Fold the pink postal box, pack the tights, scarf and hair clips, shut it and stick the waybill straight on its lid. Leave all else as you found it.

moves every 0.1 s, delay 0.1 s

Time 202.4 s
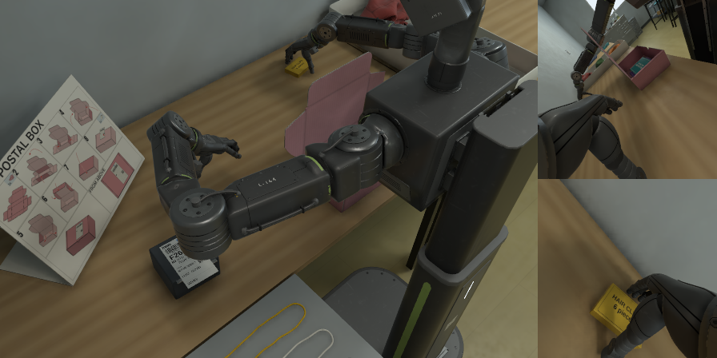C548 R529765618500600500420500560080t513490603i517583606m503584605r490584602l477584588e607705562 L472733470502600502424503435080t512525595i517396597m503396596r489396593l476400576e474678387

Rt500505501i501500500m500499500
hold
hold
hold
hold
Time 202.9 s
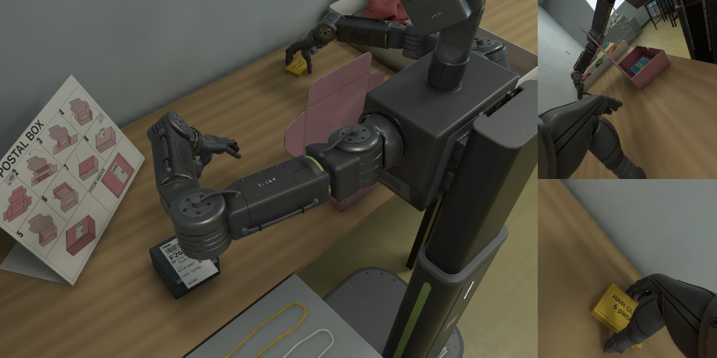C548 R529765618500600500420500560074t513496605i518583606m503583605r490584602l476584588e607705562 L472733470502600502424503435080t512525595i517396597m503396596r489396593l476400576e474678387

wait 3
Rt500506500i500495500m500494500r500494500l500496502
Rt500511500i500490500m500488500r500488500l500491504
Rt500511500i500489500m500488500r500488500l500490503
Rt500511500i500490500m500488500r500488500l501489502
Rt500511500i500490500m500488500r500488500l500488500
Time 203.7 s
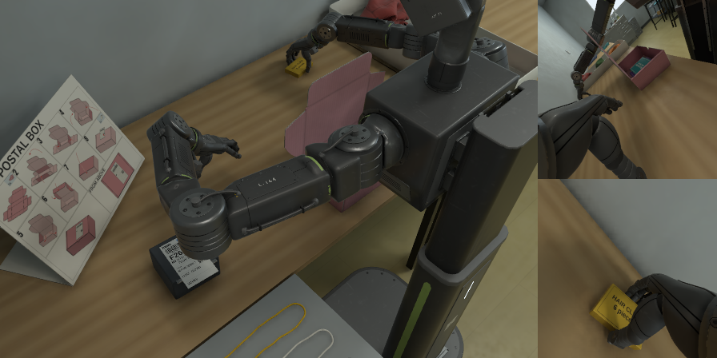C548 R529765618500600500420500560052t513506605i518571606m503571605r490571602l477572592e607705562 L472733470502600502424503435080t512525595i517396597m503396596r489396593l476400576e474678387

Rt500501500i500499500m500501500r500494500l500496500
Rt499508500m500501500r500500499
Rt499516499i500498499m500500499r500500499
Rt500520498i499494499m500496499r500499500
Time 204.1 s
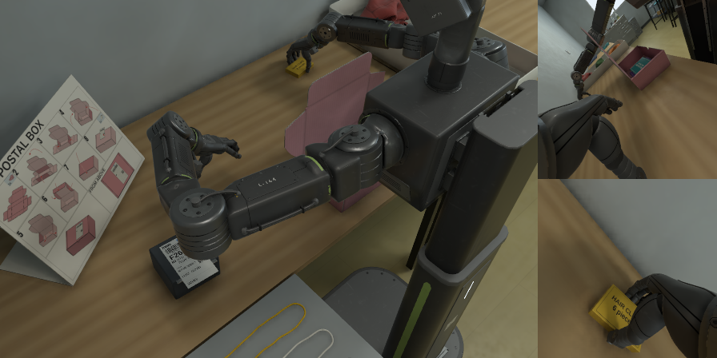C548 R529765618500600500420500560051t513507605i518571606m503571605r489570602l477568592e607705562 L472733470502600502424503435080t512525595i517396597m503396596r489396593l476400576e474678387

Rt500517498r500498500
Rt500517498i500490500m500493499l500498500
hold
Rt499517498l500499500
hold
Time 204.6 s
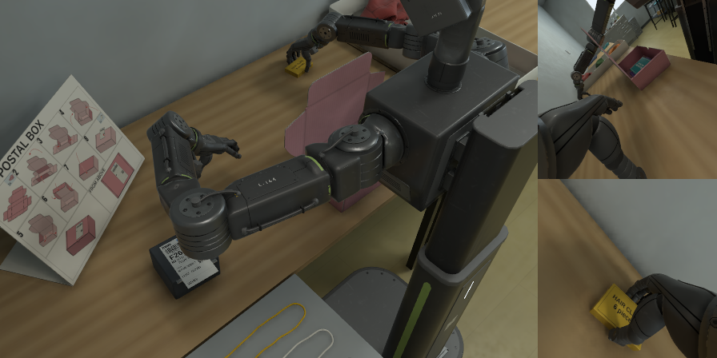C548 R529765618500600500420500560049t513508605i518571606m503570605r489570602l477566592e607705562 L472733470502600502424503435080t512525595i517396597m503396596r489396593l476400576e474678387

hold
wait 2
R501497499
R501494499
R501489500
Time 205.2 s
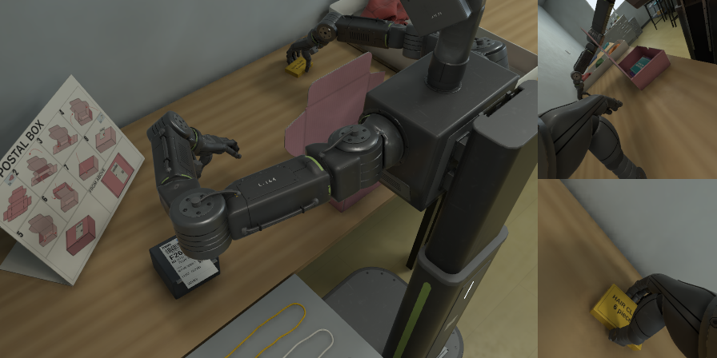C548 R529765618500600500420500560049t513508605i518571606m503570605r489570602l477566592e608705562 L472733470502600502424503435080t512525595i517396597m503396596r489396593l476400576e474678387

R501482500
R501467500
R501451499e510478510
R501440499
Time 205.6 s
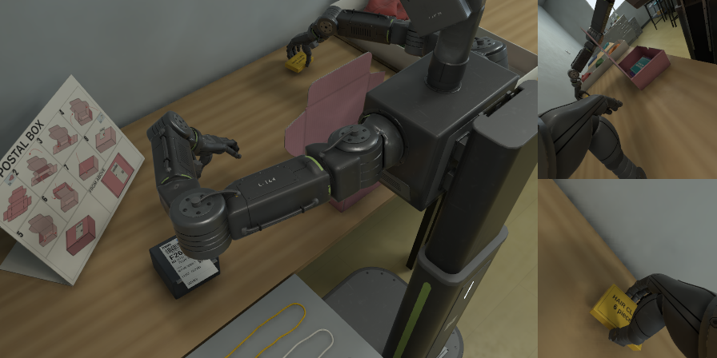C548 R529756618500600500420500560049t513508605i518570606m503570605r489570602l477566592e610701564 L472733470502600502424503435080t512525595i517396597m503396596r489396593l476400576e474678387

R502438499
R502454499
R501473499
hold
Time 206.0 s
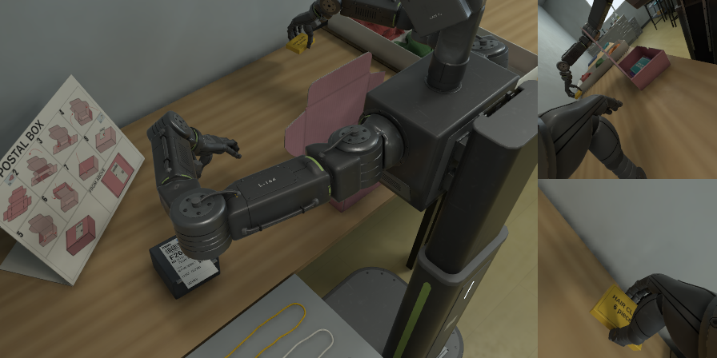C548 R529740618500600500420500560049t513508605i518570606m503570605r489570602l477566592e613694566 L472733470502600502424503435080t512525595i517396597m503396596r489396593l476400576e474679387

hold
hold
hold
hold
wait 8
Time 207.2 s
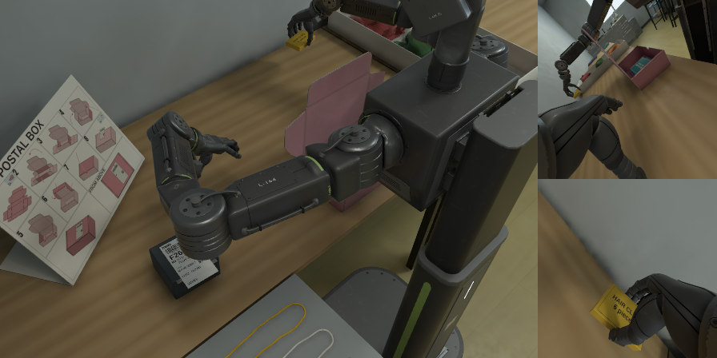C548 R529740618500600500420500560049t513508605i518570606m503570605r489570602l477566592e613694566 L472733470502600502424503435080t512525595i517396597m503396596r489396593l476400576e474679387

hold
Rt498517498r501497500
hold
hold
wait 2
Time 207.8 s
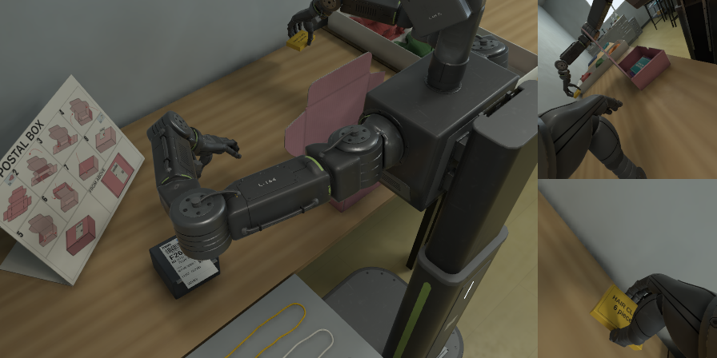C548 R529740618500600500420500560049t511508605i518570606m503570605r490570602l477566592e613694566 L472733470502600502424503435080t512525595i517396597m503396596r489396593l476400576e474679387

hold
hold
Rt501517498
hold
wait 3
